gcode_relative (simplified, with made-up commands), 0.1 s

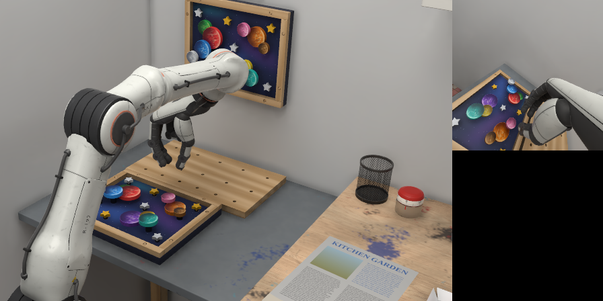R 613 148 155, 0 -1 -100, -4 100 -1, 23, tips 21 45 177, 34 89 178, 9 89 178, -14 57 94, -30 55 85. Base. Camera -470 -688 886, 75 47 -46, 55 -84 3

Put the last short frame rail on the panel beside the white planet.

M2
